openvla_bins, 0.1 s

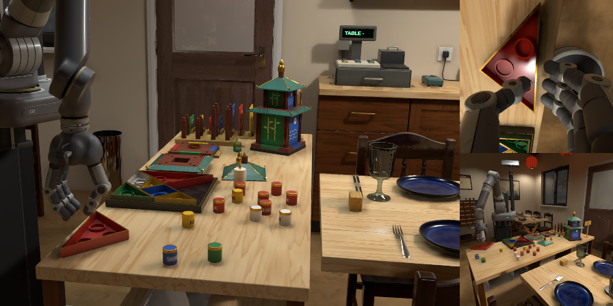R -337 119 1264, -2 96 26, -100 -4 9, 17, tips 0 -21 176, 30 19 178, 0 19 178, -30 19 178. Base. Camera 515, 2 -97 -25

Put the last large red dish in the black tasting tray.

128 129 128 128 128 128 29 128 128 128 128 128 128 128 128 128 128 128 128 128 128 128
